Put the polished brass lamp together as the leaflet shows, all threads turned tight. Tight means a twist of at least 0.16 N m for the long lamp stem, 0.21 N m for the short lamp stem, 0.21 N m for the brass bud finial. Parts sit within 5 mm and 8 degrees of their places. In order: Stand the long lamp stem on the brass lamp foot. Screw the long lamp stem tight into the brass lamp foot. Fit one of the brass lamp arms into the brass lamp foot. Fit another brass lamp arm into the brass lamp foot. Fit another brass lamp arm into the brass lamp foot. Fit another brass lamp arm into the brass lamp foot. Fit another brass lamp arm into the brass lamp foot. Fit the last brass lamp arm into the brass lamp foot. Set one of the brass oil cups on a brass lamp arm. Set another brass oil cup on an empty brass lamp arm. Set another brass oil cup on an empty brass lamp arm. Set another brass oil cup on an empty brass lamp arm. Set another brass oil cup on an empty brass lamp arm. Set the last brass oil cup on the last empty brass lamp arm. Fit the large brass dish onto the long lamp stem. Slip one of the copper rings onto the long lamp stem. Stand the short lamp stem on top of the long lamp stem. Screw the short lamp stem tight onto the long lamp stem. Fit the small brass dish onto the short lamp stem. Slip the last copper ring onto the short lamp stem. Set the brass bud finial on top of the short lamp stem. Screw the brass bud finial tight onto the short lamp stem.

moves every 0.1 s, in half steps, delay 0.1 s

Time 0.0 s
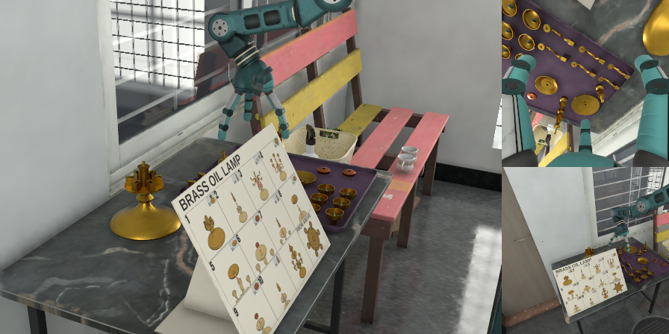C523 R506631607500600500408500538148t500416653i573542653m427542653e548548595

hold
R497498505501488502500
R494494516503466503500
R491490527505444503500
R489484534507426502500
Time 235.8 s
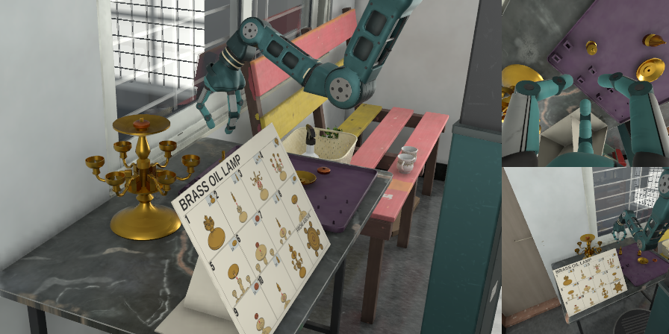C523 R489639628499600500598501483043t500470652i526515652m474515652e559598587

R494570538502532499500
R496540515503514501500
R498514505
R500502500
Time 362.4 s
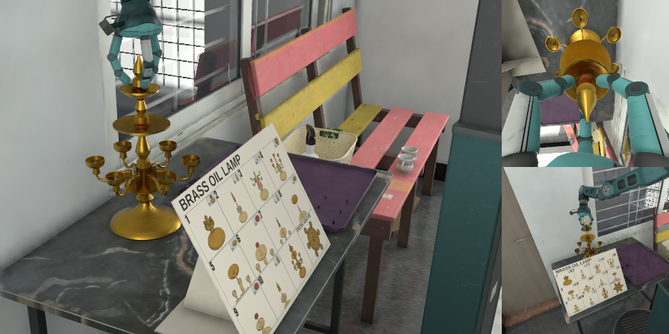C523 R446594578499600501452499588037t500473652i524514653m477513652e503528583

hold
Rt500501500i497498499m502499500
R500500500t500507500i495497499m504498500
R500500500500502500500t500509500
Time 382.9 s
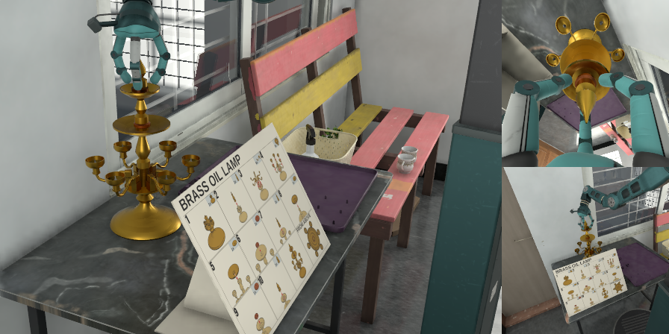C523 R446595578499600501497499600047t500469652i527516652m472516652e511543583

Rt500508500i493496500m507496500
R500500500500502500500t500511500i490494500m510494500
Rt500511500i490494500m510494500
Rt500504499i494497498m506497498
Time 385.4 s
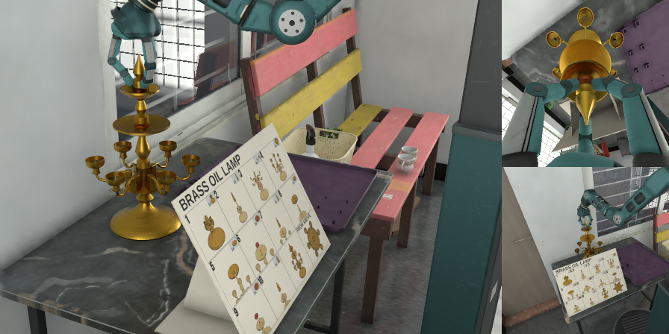C523 R446596578501600501599499512022t500481651i516509651m483510651e525561575

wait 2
R504490498500500500500t500518490i477487485m524486485
Rt500503498i496497498m505497498
R504490498500498500500t500499500i501500500m499500500
Rt500499500
Rt500499499i501500499m499501499
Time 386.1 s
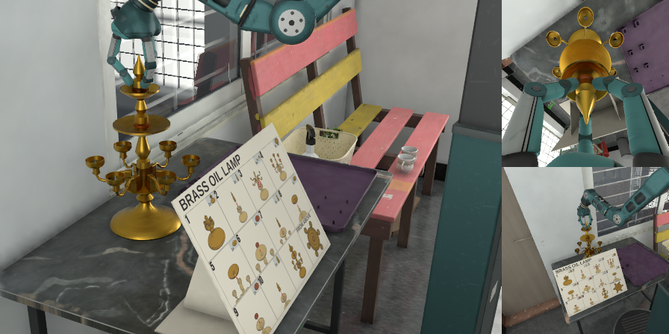C523 R446595578501600501599499513025t500479651i518510652m482511652e525561575

Rt500499499i500500499m499501499
R502500499500498500500t500493500i506503500m493504500
R502502499500494500500t500490501i508504500m493504501
R503502501500472500500t500492502i507504501
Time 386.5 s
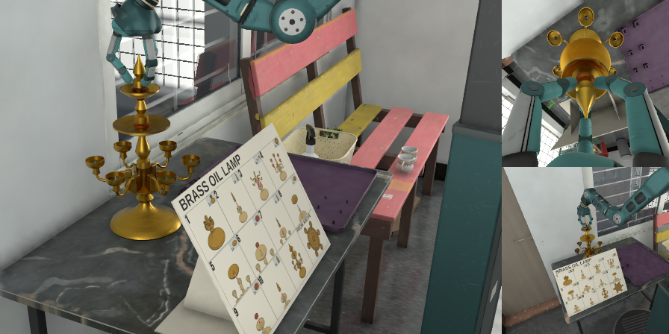C523 R446594578500600501599500514031t500476651i521512651m479512651e525561575

R501502502501444497500t500497501
R501500502501414497500i501501501
R501500502500392500500
R501500502498382501500
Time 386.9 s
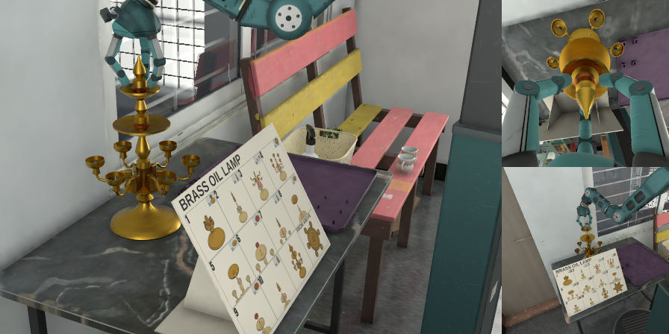C523 R447594578501600502586498551046t500469652i527516652m474515652e523559578

R498500501497380499500
R498498501499382498500
R497498499500384500500
R499498498498398501500
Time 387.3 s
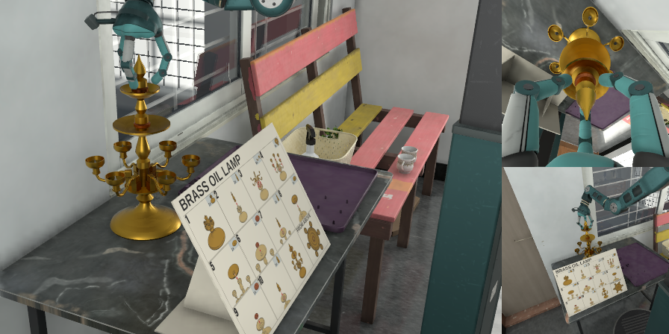C523 R447595578500600502516498599045t500469652i527516653m474515652e514547583

R500498500497414499500
R502500499499442498500
R502498499500474500500
R502500499500494500500
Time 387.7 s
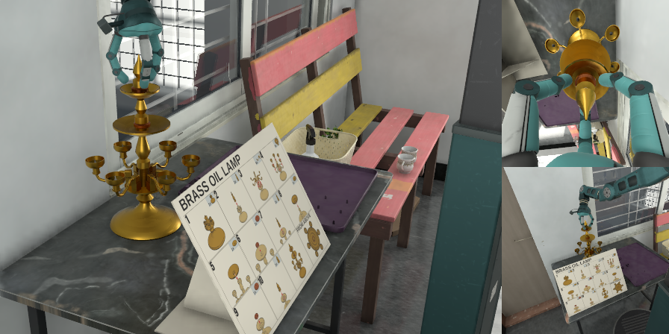C523 R446594578499600500454499589045t500469652i527516653m474515652e504530583

R501500502
hold
hold
hold
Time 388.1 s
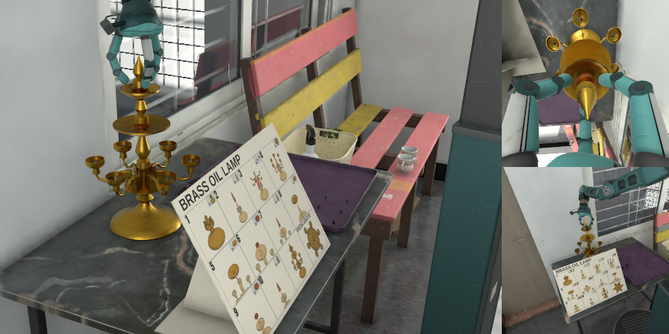C523 R447594578499600500452499588045t500469652i527516653m474515652e504529583

Rt500503500i497498500m502499500
R500500500500502500500t500508500i492495500m507496500
Rt500511500i489494500m510494500
R500500500500502500500t500511500i490494499m509495500
Rt500508497i489493495m510494496
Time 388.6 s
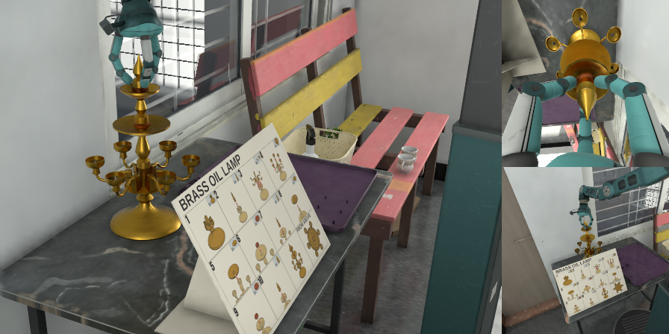C523 R447594578499600500453499588029t500478652i520511653m480511652e504529583

Rt500516491i477487485m522487486
R500500500500502500500t500525484i466481474m532481475
R500498500500508500500t500525485i466481474m532481475
R500496500500536500500t500526484i466481474m532481475
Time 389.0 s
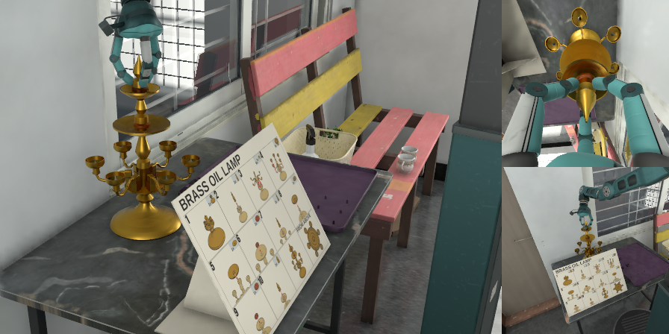C523 R447595578499600501454499589023t500481651i517510652m483510651e504529583

R501494497500564500500t500527483i465480472m533481474
R500494500501586502500t500528481i464479469m535480471
R500494500501604502500t500528482i463479469
R500494500499616503500
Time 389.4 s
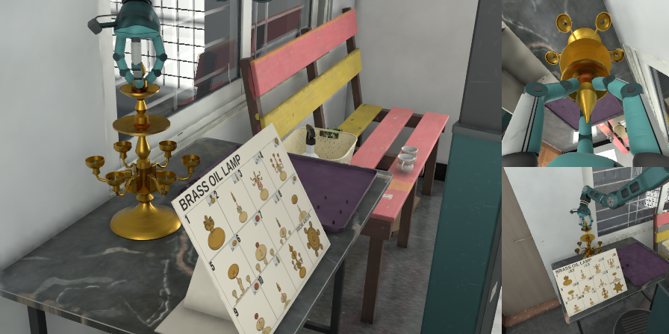C523 R447595578500600502503498600022t500482650i517510651m483510651e510542583

R501492502499622503500
R503492501498622501500
R504492505500620500500t500525484m535480471
R506492499500596500500
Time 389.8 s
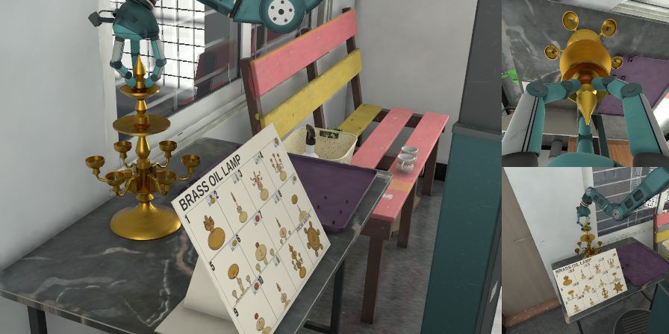C523 R446595578501600501578499563021t500483650i516509651m481511651e521557580

R507490496501554502500i466481472
hold
hold
Rt500531482i467481473m533481472
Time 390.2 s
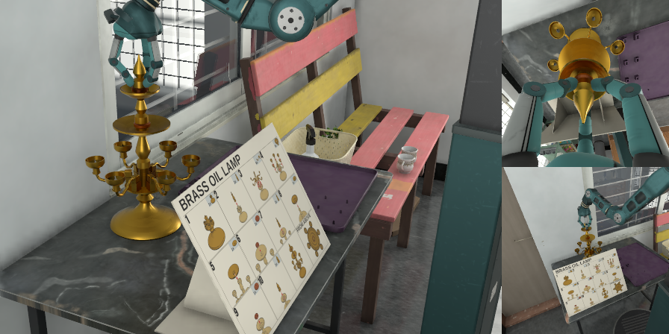C523 R447595578501600501594499535022t500479651i515509651m484509651e525560577

Rt500518491i480489487m521488487
Rt500502499i498499499m502499499
R498492496500506500500t500499500i501500500m499500500
Rt500499500i501501500
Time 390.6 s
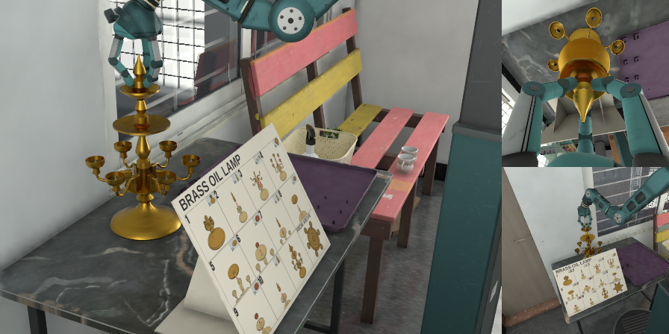C523 R447595578500600500594499534025t500477651i517510651m483510651e525560577

R499494498502504499500t500498500i500500499m499500500
Rt500498500i500500499m499501500
R502490499t500492500i507504499m492505500
R502474499501502502500t500486501i515508500m485508500
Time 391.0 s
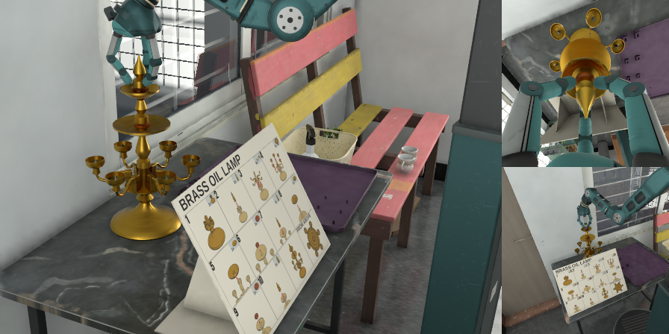C523 R447594578500600501595499532030t500475651i520512652m481511652e524560577

R502448499502502508500t500488501m487507501
R502416499503504519500i508505501
R506402481503502530500
R516414443503496534500
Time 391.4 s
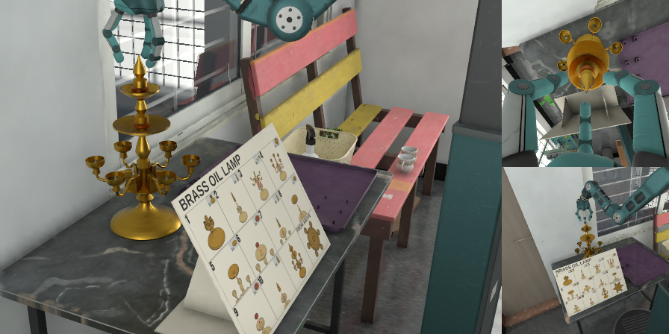C523 R446580577490599502595509530059t500462652i533519652m468519652e524560576

R524440408505488533500
R528468386505482529500
R525498396504482522500
R516526432503488514500
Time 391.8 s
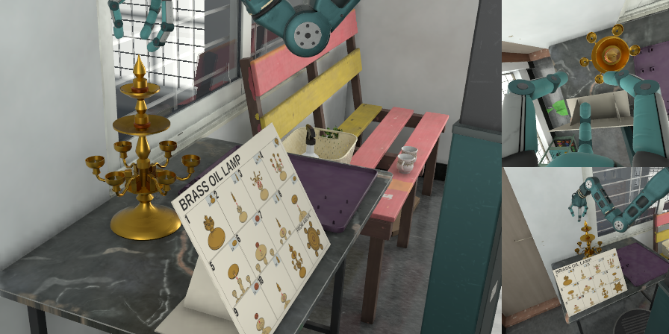C523 R451569557466594503587530539060t500462652i533519652m467519653e531566568

R507534470500494509500
R503520492
hold
hold
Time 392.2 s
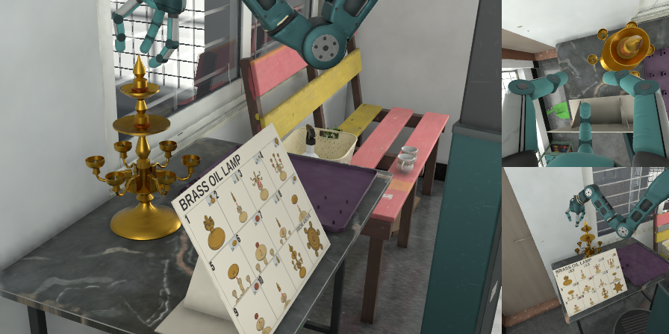C523 R452573551461592502584535543060t500462652i533519652m467519653e538571564

R500502500
hold
hold
hold
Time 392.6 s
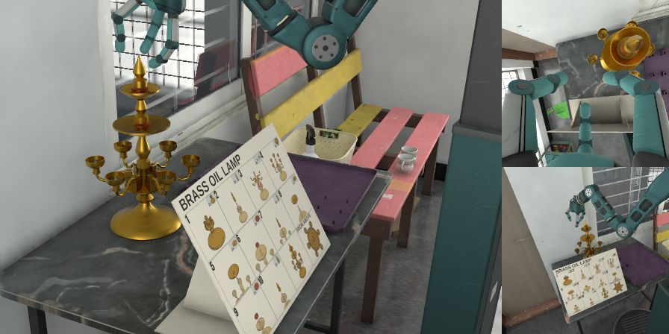C523 R452574551461592502584535543060t500462652i533519652m467519653e538571564

hold
hold
hold
hold
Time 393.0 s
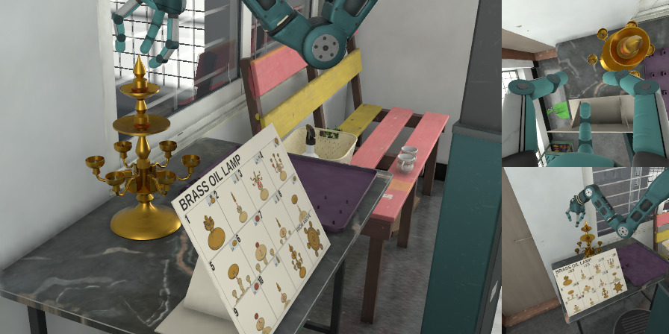C523 R452574551461592502584535543060t500462652i533519652m467519653e538571564

hold
hold
hold
hold
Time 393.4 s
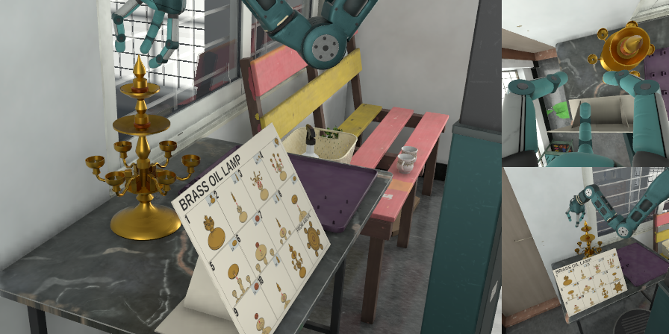C523 R452574551461592502584535543060t500462652i533519652m467519653e538571564

hold
hold
hold
hold
